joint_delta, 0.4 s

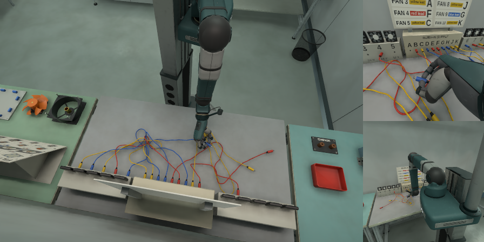R joints 70 71 117 -60 54, 267 -456 59, 60 -22 -77, -34 -94 1, 1, tips 18 34 106, 19 56 108, 7 45 63. Torso joints 867. Base. Camera 277 -780 943, -19 40 -90, 92 39 -1

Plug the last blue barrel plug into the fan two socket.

R501500501500500499t500506497i502493495m500500500 B614500500
